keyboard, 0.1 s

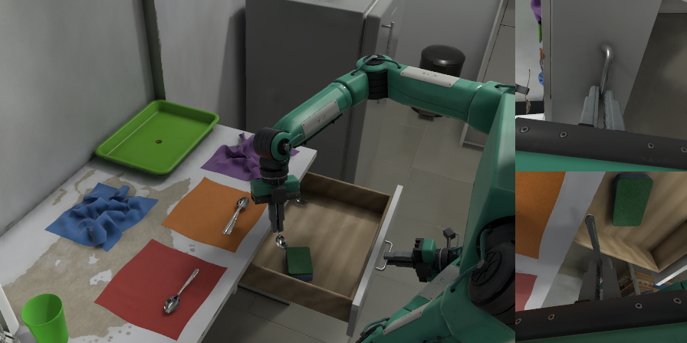R 55 889 904, 7 93 -36, 97 2 24, 5. L 357 1025 924, -86 34 38, 31 94 -14, 8. Base. Camera 1692, 0 62 78, 100 -1 0

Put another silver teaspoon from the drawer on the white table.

R> a16 s12 e3 x1 L> x8
